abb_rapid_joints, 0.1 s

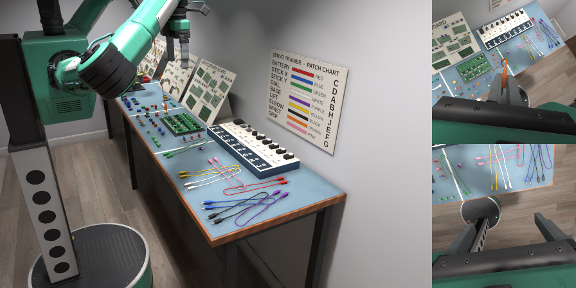R joints 151 77 -113 119 -59 115 -134, 374 -404 455, 0 0 -100, 0 -100 0, 110. L joints 133 32 -69 115 -63 89 -125, 370 35 594, 41 -35 -84, -64 -77 1, 10. Torso joints 694. Base. Camera 32 -1366 669, 40 80 -44, 90 -44 0
T_ROB_R: MoveAbsJ [151.1,76.8,-113.0,118.8,-59.3,115.2,-133.8], vmax, fine, tool0;
T_ROB_R: g_MoveTo 110.0;
T_ROB_L: MoveAbsJ [132.5,32.2,-69.3,114.9,-63.4,89.5,-125.1], vmax, fine, tool0;
T_ROB_L: g_MoveTo 9.8;
Set_torso [693.9];
Set_base [0.0,0.0,0.0];

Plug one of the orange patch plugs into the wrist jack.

T_ROB_R: MoveAbsJ [151.1,77.3,-113.1,118.6,-59.6,115.4,-134.3], vmax, fine, tool0;
T_ROB_L: MoveAbsJ [132.6,31.6,-69.4,114.6,-63.6,89.5,-124.9], vmax, fine, tool0;
T_ROB_L: g_MoveTo 0.3;
Set_base [0.5,-30.6,0.1];
